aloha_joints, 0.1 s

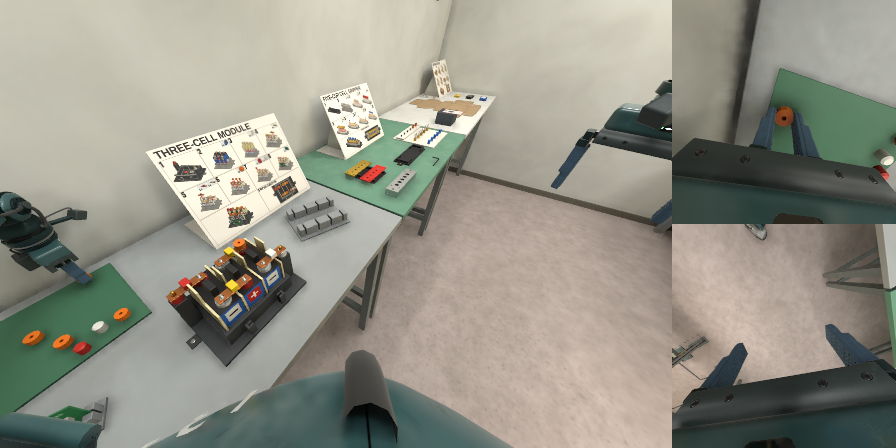R joints 121 63 -101 89 -76 107 -108, 451 -387 297, -1 -1 -100, 71 70 -1, 110. L joints 87 76 -111 49 -74 72 -53, 386 681 28, 1 0 -100, -41 -91 0, 23. Torso joints 410. Base. Camera 113 8 496, 75 8 -66, 10 -99 0
[1.524, 1.324, -1.938, 0.856, -1.296, 1.250, -0.932, 0.21, 2.112, 1.098, -1.766, 1.550, -1.333, 1.873, -1.884, 1.00, 0.410, 0.000, 0.000, 0.000]

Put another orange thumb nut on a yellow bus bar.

[1.558, 1.348, -1.935, 0.914, -1.333, 1.266, -0.871, 0.00, 2.113, 1.099, -1.766, 1.551, -1.333, 1.873, -1.884, 1.00, 0.410, 0.000, 0.000, 0.000]
